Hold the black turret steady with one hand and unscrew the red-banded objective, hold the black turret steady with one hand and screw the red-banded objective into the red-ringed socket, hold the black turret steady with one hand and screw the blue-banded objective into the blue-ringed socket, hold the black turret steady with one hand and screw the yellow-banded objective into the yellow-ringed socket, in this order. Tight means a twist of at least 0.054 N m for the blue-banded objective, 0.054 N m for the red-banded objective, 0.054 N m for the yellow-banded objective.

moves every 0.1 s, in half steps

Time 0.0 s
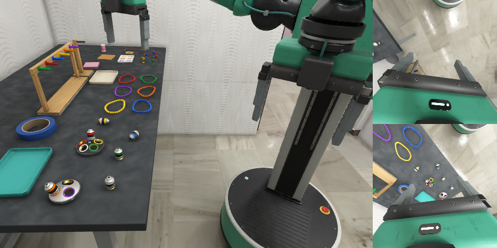C533 R461543408500600501588500452110e483494499 L545551326501600500587499452110e635513306

R504498503 L504498501
R502498500
R498500500498502502500
R492504497495502505500
R486512496493504507500e499506504
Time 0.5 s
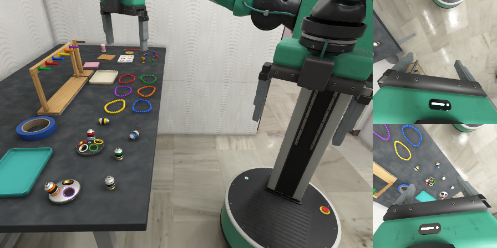C533 R460544408499600499587501452110e482496499 L545551326501600500588499452110e635513306

R481516493490506511500e501506506
R473520488486508514500e499512504
R468524484484508516500e499520508
R464528479482508518500e497524508
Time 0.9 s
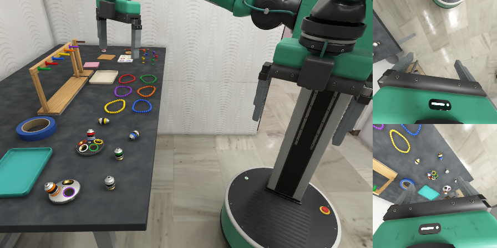C533 R454548405490599490585504447110e483498501 L545551326501600500588499452110e635513306

R461530475477508521500e497528508
R460530468473506525500e497534508
R461528461471504524500
R466526451468502526500e494544503
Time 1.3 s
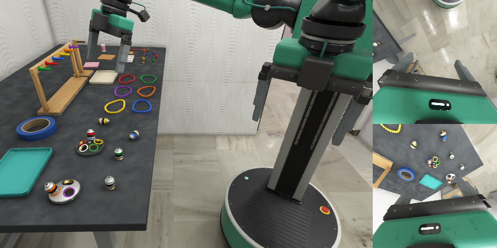C533 R445555398474593473581506442110e482505503 L545551326501600500588499452110e635513306

R471524442464498526500e494548503
R483518431460492527500e492554499
R494508421458486527500e491554495
R508496410456482528500e487552488
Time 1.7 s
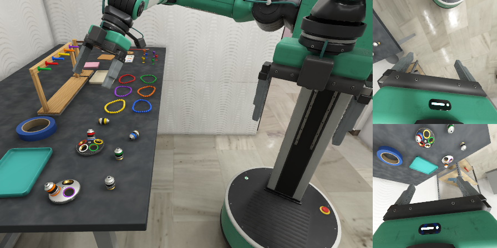C533 R440560384460576448583505444110e481514504 L545551326501600500588499452110e635513306

R517484405454478528500e488548484
R527466403452472528500
R534452408454468530500
R542440415453464532500e489534476 Le496502503
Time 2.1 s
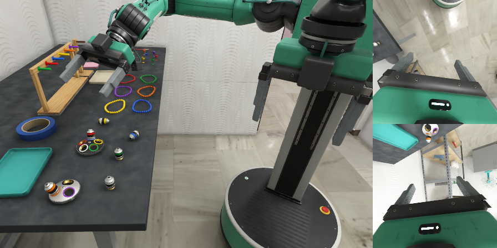C533 R444555366460550423590506457110e479523500 L545551326501600500588499452110e635513306

R549430422457460535500e489524474 Le496502503
R558426431461456535500e488518472 Le496502503
R570436441467454536500e486518470
R579448452475450537500
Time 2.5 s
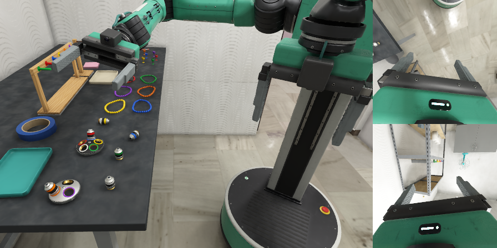C533 R456541349481513403596522484110e477527495 L545551326501600500588499452110e635513306

R590466461483444536500
R596484472491442537500e488504468
R597506485501442538500
R591532496511444538500
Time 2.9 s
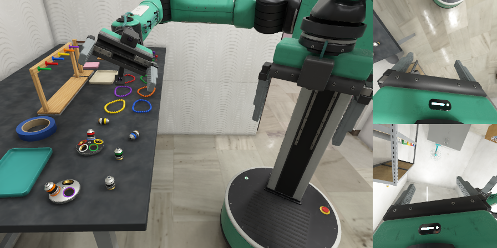C533 R475538343520506402586546521110e474528489 L545551326501600500588499452110e635513306

R582546507519446539500
R568564519527450540500e488486468
R548574531535454539500e488478468
R527578538539460539500e488478466
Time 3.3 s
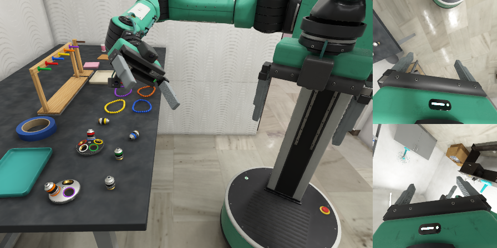C533 R489551347549532419556559558110e472525483 L545551326501600500588499452110e635513306

R506580545543466540500e490482470
R487578553545472540500e493478473 Le498500502
R468570558547478541500e495476477
R456558559547484541500e495476475
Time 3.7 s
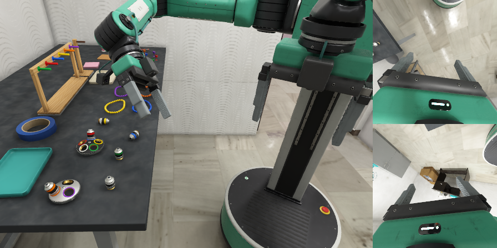C533 R487567357549569446525548584110e471521479 L545551326501600500588499452110e635513306

R446548559545490540500e497474479
R438536560543496538500e497476479
R436524558540500536500e498476484
R436514554536502533500e498474482
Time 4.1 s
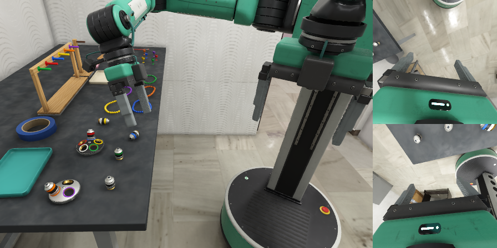C533 R473576369528592473511525596110e471515476 L545551326501600500588499452110e635512306

R441504551532502530500e500480488
R446496545529504528500e500480488
R455494538523504523500
R464492531518504518500
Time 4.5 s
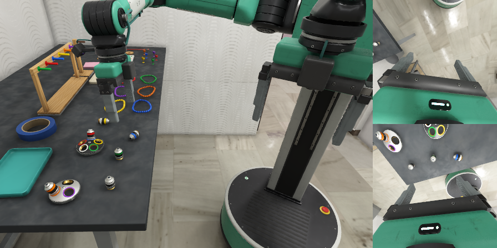C533 R461577379509599493510506599110e471512475 L545551326501600500588499452110e635513306

R473492525514504516500
R482492516511502511500
R493494509
R499496504502502502500
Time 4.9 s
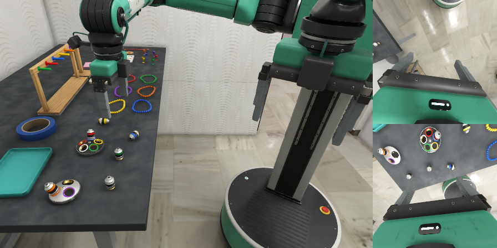C533 R456576383501600500512500599110e471511474 L545551326501600500588499452110e635513306

R502498502
hold
hold
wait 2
R506496501
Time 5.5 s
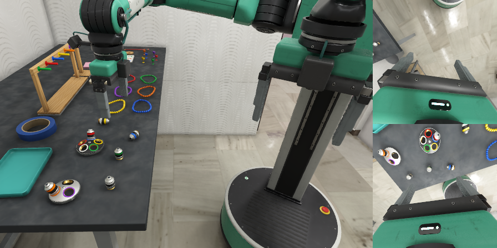C533 R456576383500600501513499599110e471511474 L545551326501600500588499452110e635513306

R506494501
hold
hold
hold
R498502502500506500500 L495506507501490506500
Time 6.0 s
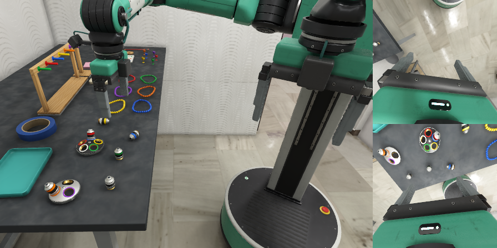C533 R456576383500600501513499599110e471511474 L545551326501600500588499452110e635513306

R492508503500514500500 L486514514502478512500
R483516504500528500500e499496492 L473528525505462521500
R477522505500538500497 L462538531510450530497
R471524504500544502500 L457544535516444534500
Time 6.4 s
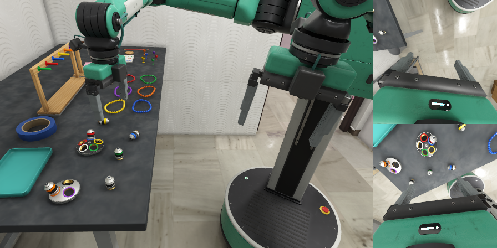C533 R453579383501600501531499595107e471511474 L539556330486599502596514475110e636518305

R471524504500544502500 L455544536520442535496
R471524502500544502500 L455546538522442533500
R471524504498544500497 L455546538526442534500
R471526504498544500500 L455544538530444534500
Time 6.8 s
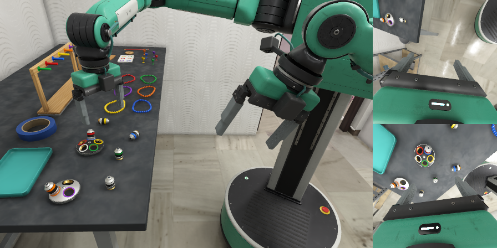C533 R446585384500600500560499580104e470512472 L529566338461592505591537520106e638531305

R471526504500544502500 L455544538534446533500
R471526504500544502500e497498479 L455546536538450531497
R471526504500546500500 L455546536540452532500e503602525
R469524504500546500500 L455546536542452532500
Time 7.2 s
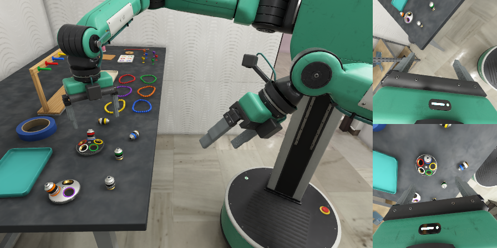C533 R439591385500600500583500556104e470513470 L519576345439578509565544561103e639549308

R471524504500544500497 L455546538546454530500
R471524504500542502500 L453544538550458531500
R473522505500542502500 L455546536550462531500
R481516504498532502500 L455546536553466529497
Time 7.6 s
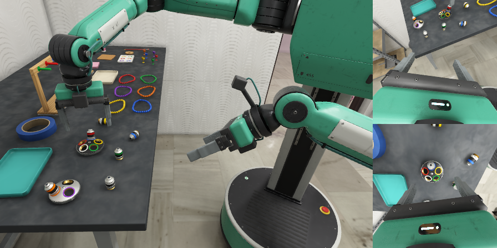C533 R433597385500600501596500527101e470514466 L509586353420559511533527590103e639573318

R488510502498522500500 L457544533553470527500
L468534526542478522500
R500500502 L480522517528486516500
L491508509513492508500
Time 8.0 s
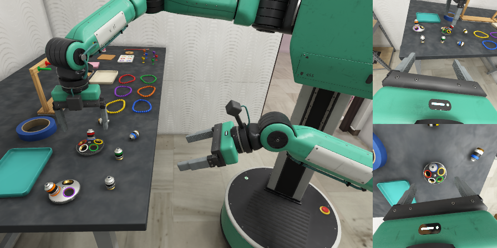C533 R431599386501600500598499518101e469515466 L501593359410542513515502599100e640590333

L500504502504496503500
R504496501
hold
hold
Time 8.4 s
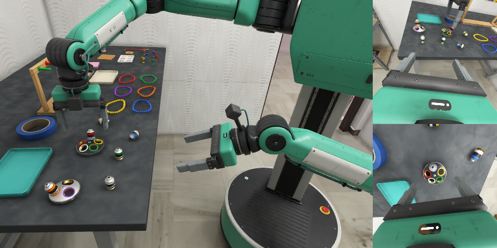C533 R431599386501600500598500518101e469515466 L501594359410541512514500599100e640592335

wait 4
L504496503
L504494503
hold
hold
hold
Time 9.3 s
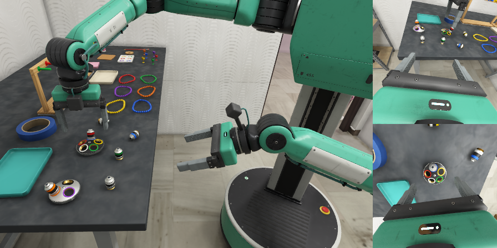C533 R431599386501600500598500518101e469515466 L501594359410541512514500599100e640592335

R502510500500502502497
R502524502500502502495
R504546503
R502560502500500500500e497516475
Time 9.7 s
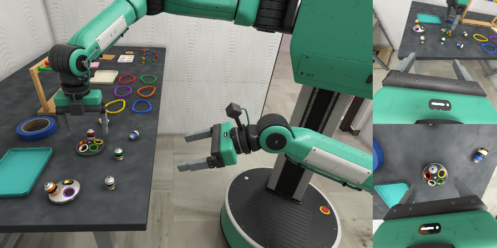C533 R431604386500600500599500517096e469517465 L501594359410541512514500599100e640592335

R502562502e497516473
R502550502e497516475
R504530503e498508482 L504498501
R504512503500500500497e499508490
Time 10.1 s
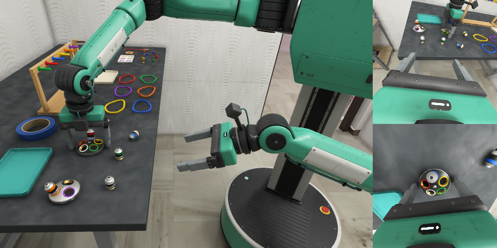C533 R431616386500600500599500517096e469519461 L501594359410541512514500599100e640592335

R502500500500500502497e499504492
hold
hold
hold
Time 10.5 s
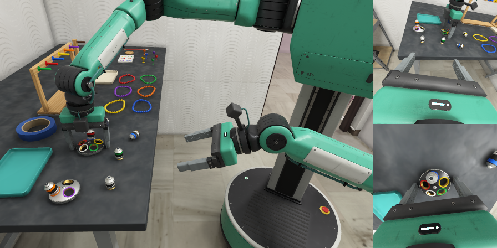C533 R431616386500600500599500517093e469519461 L501594359410541512514500599100e640592335

R502496500500500500477
hold
hold
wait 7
R502482502
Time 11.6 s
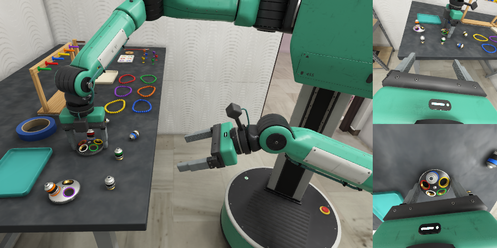C533 R431616386500600500599500517079e469519461 L501594359410541512514500599100e640592335

R502468502
R504448501
R506434499500498500500
R519434490500486500500
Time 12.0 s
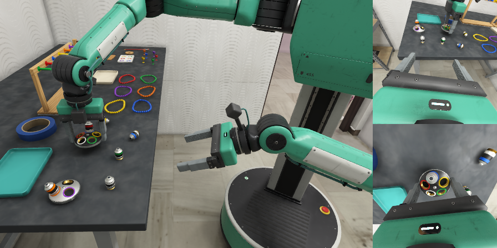C533 R431607386500600500598500518079e469517464 L501594359410541512514500599100e640592335

R535446480500470500500
R563468464500444500500
R585486451502422500500e499488474
R598494444502410500500e499488464
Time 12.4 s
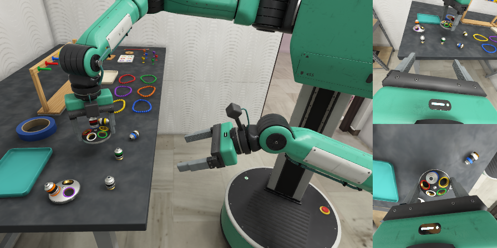C533 R442600379500600500585500553079e469514463 L501594359410541512514500599100e640592335

R598494442500408500500e499490460
R598496444500410498500
R594500448500414500500
R574516459500432500500
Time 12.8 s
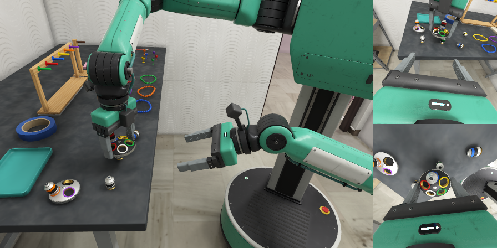C533 R460600369500600500542500591079e469513455 L501594359410541512514500599100e640592335

R552534473500454500500
R526552487500478500500
R508560497
R502548500
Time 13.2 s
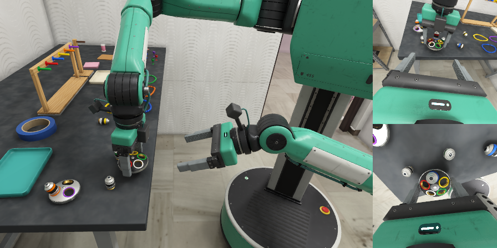C533 R469611364500600500514500599079e469516448 L501594359410541512514500599100e640592335

R502528500
R502512502e501500490
R502504502
R502498500
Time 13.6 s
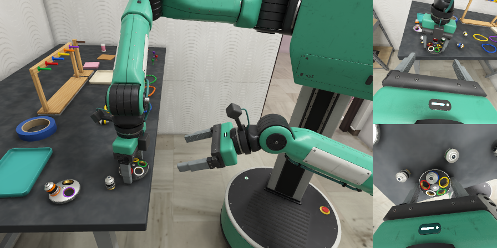C533 R469616364500600500514500599079e469518447 L501594359410541512514500599100e640593334

R502498500500500500516
hold
hold
hold
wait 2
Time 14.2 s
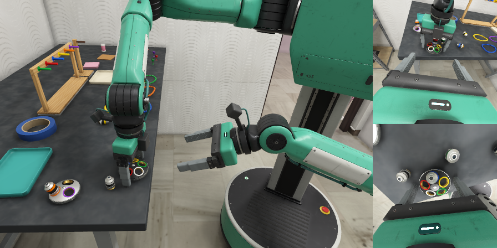C533 R469616364500600500514500599095e469518446 L501594359410541512514500599100e640593334

hold
R504490501 L496500501
R504480501 L487502504
R502464502 L473504507
R500456502500504498493 L465506507
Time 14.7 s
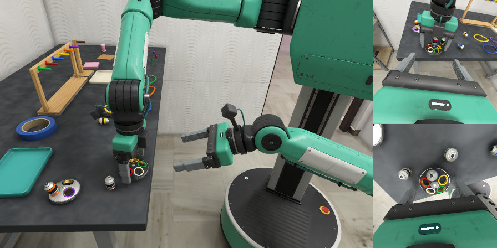C533 R469612364500600500514500599095e469516448 L498595360410541512514500599100e637592336

R498454502499518494500 L461508507
R494462501499534490486 L459510507
R487474504500554484500 L457508506
R481482504503572478486 L459508505
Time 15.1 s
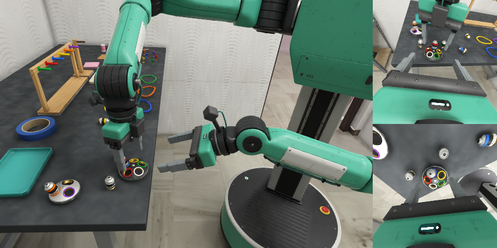C533 R467605364507600499537498593074e469515451 L488597361410541512514500599100e629590339

R479486505507582475500e500504500 L459508507
R479488505512584473485e501500494 L459510507
R479488503514582474500 L459508507
R481488504515578476495 L463506505
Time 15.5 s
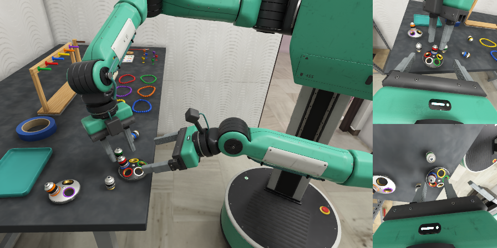C533 R462603365525597497581481555045e469516451 L479600362410541512514500599100e621586343

R485490504515560480500 L471504506
R492492503510540487500 L481502504
R498494502505520493500 L494500501
hold
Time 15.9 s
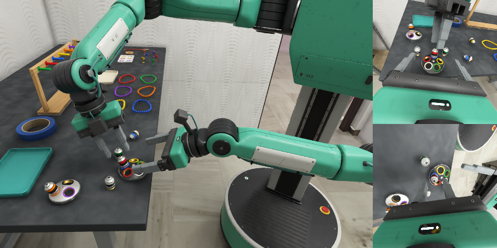C533 R459602365534594495592468524040e469517451 L474601363410541512514500599100e616584345

L504498503
hold
hold
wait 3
R504504501500500502496 L498506502
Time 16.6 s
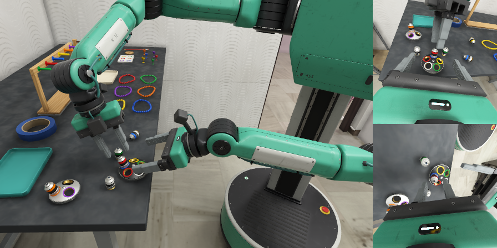C533 R459602365534594495592468524040e469517451 L474601363410541512514500599100e616584345

R506510501500500502493 L490518503502502502495
R506516501 L479534503
R508518499 L475546503500500500495
R508516499 L479546505e468472510
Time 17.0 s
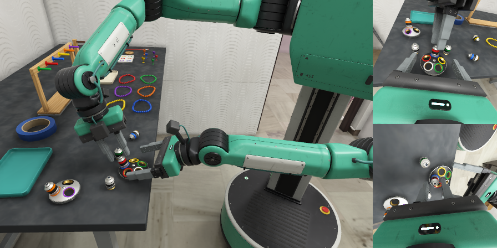C533 R460606365534594495592468524033e469518450 L469609364410541513515500599094e613582348

R508512501500500500497 L485536504e472466498
R508508501 L494520501e480472495
R506506499 L502510502500502500500
hold
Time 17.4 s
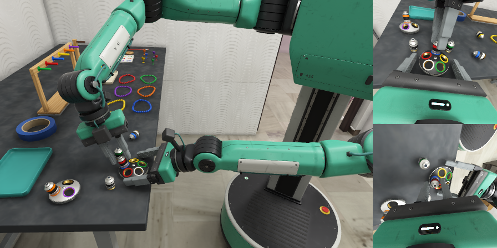C533 R461608365534594495592468524030e469519449 L467614364410540514515500599094e609577347

hold
hold
L504498503500500500476
hold
hold
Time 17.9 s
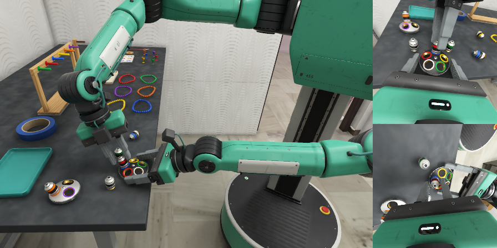C533 R461608365534594495592468524030e469519449 L467614364410541514515500599079e609577347

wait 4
L506496503
hold
L506496503
hold
hold
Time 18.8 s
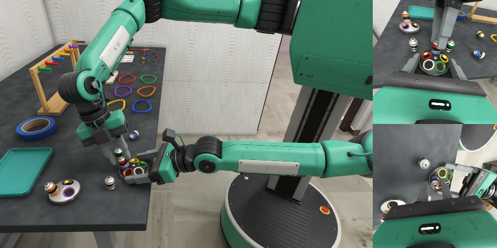C533 R461608365534594495592468524030e469519449 L467614364410541514515500599079e609577347

R504496503498496500482
R504496503494486501500
R502498500483450504500
R502498500471416506500
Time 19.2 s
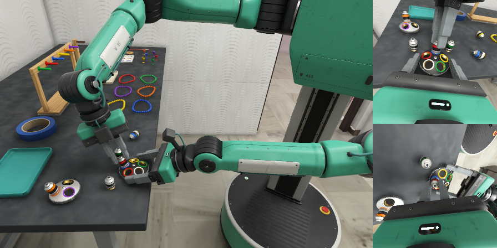C533 R461608365534594495587471540021e469520450 L467614364410541514515500599079e609578347

R502498500465398505500e501510496
R504498503463394505500
R504498503463394507500
R504498503463394507500
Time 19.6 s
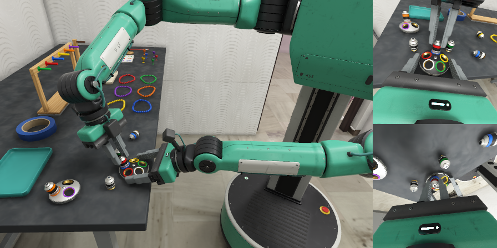C533 R461608365534594495535493594021e469522451 L467614364410541514515500599079e609577347

R504496503463394505500
R504496503463394505500
R504498501463394507500e499508492 L504496501
R504498501465394507500
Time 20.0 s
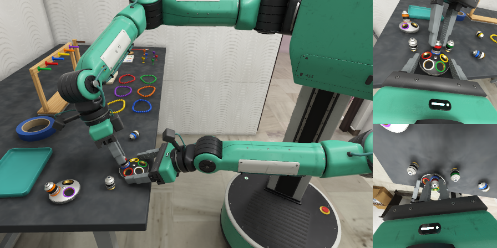C533 R461608365534594494460520589021e469525452 L467614364410541514515500599079e609577347

R504498501465394507500
R502498502463394507500
R502498502463394507500
R502498502463394507500
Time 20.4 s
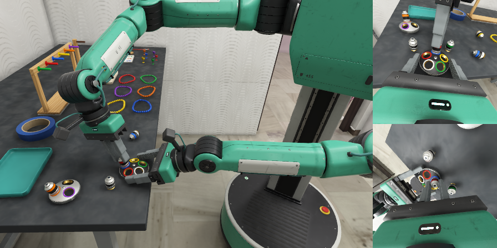C533 R461607365534594494411534528021e469527453 L467614364410541514516500599079e609577347

R502498502463394507500e501508496
R502498502463394507500
R502498502463394507500
R502498502463394507500
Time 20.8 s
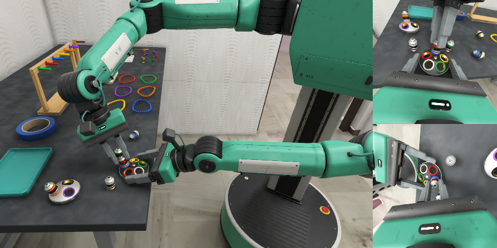C533 R461607365535594495414529458021e469529453 L467614364410541514516500599079e609577347

R502500502463396507500e501504494
R502500502463396507500
R502498502462394509500
R502498502462394509500
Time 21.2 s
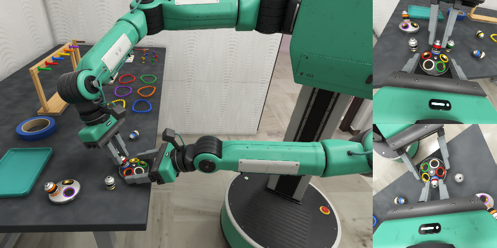C533 R461607365534594495478503403021e469530453 L467614364410541514516500599079e609577347

R502500500463394507500
R502500500463396505500
R502500500467408506500
R502500500473424505500e501502496
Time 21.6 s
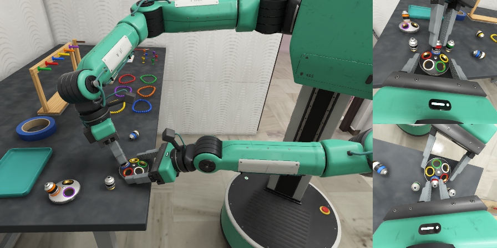C533 R461607365534594495548478415021e469532454 L467614364410541514515500599079e609577347

R502500500483454504500
hold
hold
hold
R502498500500500500500
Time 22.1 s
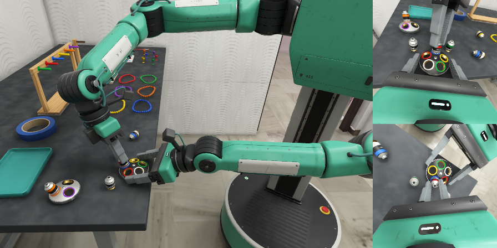C533 R461607365534594495565473429021e469532454 L467614364410541514515500599079e609578347

hold
hold
hold
R502498500500500500500
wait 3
R504498501502506500510
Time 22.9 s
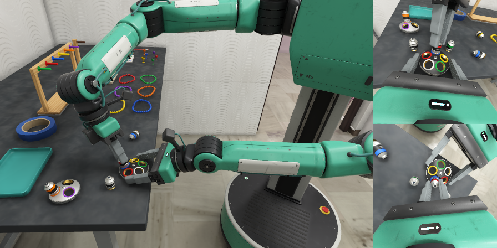C533 R461607365535594495565472429021e469532453 L467614364410541514515500599079e609578347

R504498501506516501506
R502498500518550498500
R502498502531586496500
R502498502537604495500
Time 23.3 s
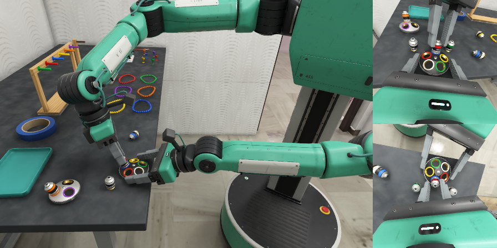C533 R461608365534594496536483408027e469532453 L467614364410541514515500599079e609578347

R504496501537606495500e501492496
R504496501537606495500
R504496501537608495500
R502498500537608495500
